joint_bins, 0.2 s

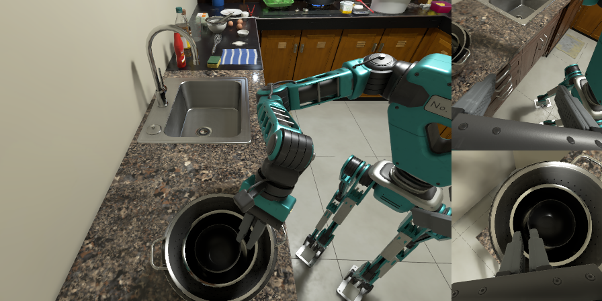R joints 79 33 -64 84 -120 89 31, 611 -182 177, 46 2 -89, 20 -98 8, 13. L joints 80 44 -58 110 123 -75 140, 367 36 280, -20 -75 -63, -96 29 -4, 94. Torso joints 223. Camera 773 -52 639, -46 -53 -71, -74 68 -3

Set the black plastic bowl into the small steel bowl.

127 144 137 167 131 140 160 144 128 128 128 128 128 128 128 255 128
